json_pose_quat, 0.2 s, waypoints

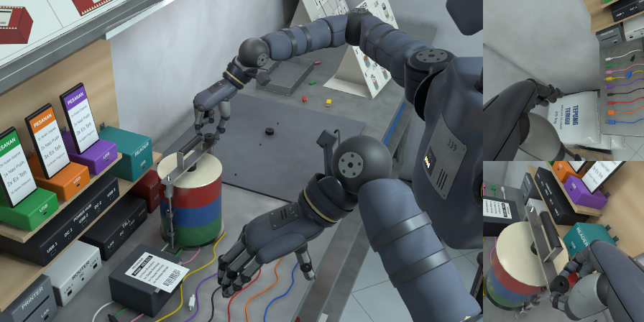R 534 -346 228, 7 12 -99, 95 29 10, 11, tips 16 30 124, 15 67 125, 7 45 63, -10 42 56, -22 41 51. L 475 271 374, 0 0 -100, -100 0 0, 96, tips 15 12 123, 21 -106 124, 4 -106 125, -13 -107 122, -28 -104 102. Base. Camera 575 861 973, -8 -82 -56, -100 9 2
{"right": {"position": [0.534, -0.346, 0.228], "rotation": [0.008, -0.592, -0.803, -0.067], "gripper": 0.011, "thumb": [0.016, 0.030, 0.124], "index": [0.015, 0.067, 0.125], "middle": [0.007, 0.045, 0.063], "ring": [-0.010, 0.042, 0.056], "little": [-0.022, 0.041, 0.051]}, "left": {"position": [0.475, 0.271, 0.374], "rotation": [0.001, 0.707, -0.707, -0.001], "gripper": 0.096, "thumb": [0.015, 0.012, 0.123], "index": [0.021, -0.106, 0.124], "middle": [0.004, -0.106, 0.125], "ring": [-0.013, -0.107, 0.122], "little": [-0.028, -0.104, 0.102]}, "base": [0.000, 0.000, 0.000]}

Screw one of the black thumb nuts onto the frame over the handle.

{"right": {"position": [0.534, -0.347, 0.228], "rotation": [0.019, -0.718, -0.693, -0.068], "gripper": 0.000, "thumb": [0.016, 0.043, 0.120], "index": [0.018, 0.051, 0.120], "middle": [0.007, 0.044, 0.063], "ring": [-0.010, 0.043, 0.055], "little": [-0.021, 0.041, 0.051]}, "left": {"position": [0.475, 0.270, 0.375]}}
